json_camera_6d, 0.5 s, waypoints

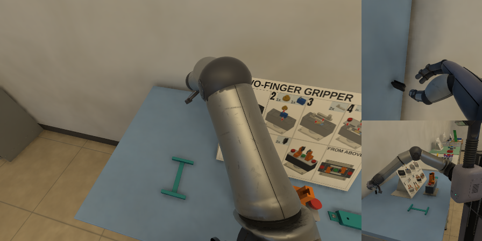R 160 -131 736, 70 43 56, -7 -75 66, 23, tips 12 21 104, 20 57 105, 5 57 106, -8 34 55. Base. Head -20 49. Camera 538, 0 -66 -75
{"arm": {"position": [0.160, -0.131, 0.736], "rotation": [-0.707, 0.500, 0.500, -0.066, -0.750, 0.658], "gripper": 0.023, "thumb": [0.012, 0.021, 0.104], "index": [0.020, 0.057, 0.105], "middle": [0.005, 0.057, 0.106], "ring": [-0.008, 0.034, 0.055]}, "base": [0.000, 0.000, 0.000], "head": [-0.350, 0.850]}

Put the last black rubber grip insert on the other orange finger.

{"arm": {"position": [0.191, -0.105, 0.771], "rotation": [-0.708, 0.496, 0.502, -0.058, -0.750, 0.659], "gripper": 0.026, "thumb": [0.012, 0.020, 0.104], "index": [0.020, 0.059, 0.105], "middle": [0.005, 0.059, 0.106], "ring": [-0.008, 0.034, 0.055]}, "base": [0.000, 0.000, 0.001], "head": [-0.350, 0.850]}
